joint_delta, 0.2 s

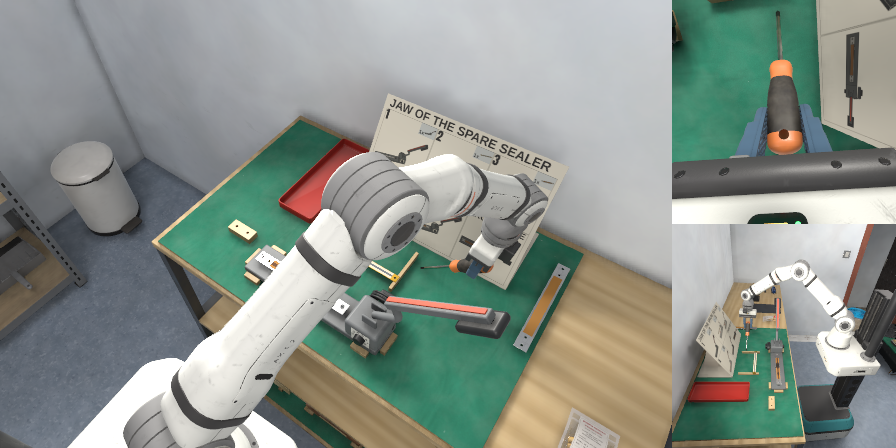R joints 21 46 83 9 54 68, 645 -199 130, 1 13 -99, 100 -9 0, 32. Torso joints 532. Base. Camera 31 -288 978, 51 36 -78, 55 -84 -3

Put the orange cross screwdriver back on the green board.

R479523514342433622496
